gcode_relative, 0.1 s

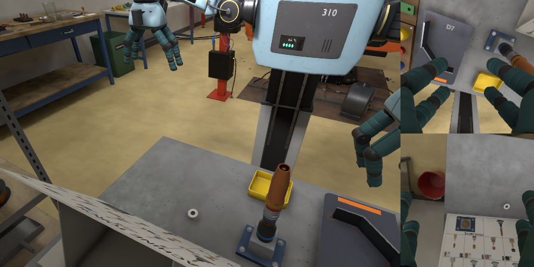R 369 -364 348, 0 -1 -100, 0 100 -1, 112, tips 19 -66 131, 19 66 131, -19 66 131, -19 -66 131. L 592 123 324, -1 -1 -100, 19 -98 1, 40, tips 19 28 131, 19 -28 131, -19 -28 131, -19 28 131. Base. Camera 894 -46 554, -76 -27 -59, -34 94 0

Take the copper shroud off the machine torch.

T1 G91 G1 X-1.2 Y-2.7 Z-0.4 A0.1 B-0.1 C0.0 S111.7
T2 G91 G1 X-1.0 Y-2.5 Z0.8 A0.1 B-0.1 C0.0 S40.3
M100 (base) -7.3 -11.4 -2.4
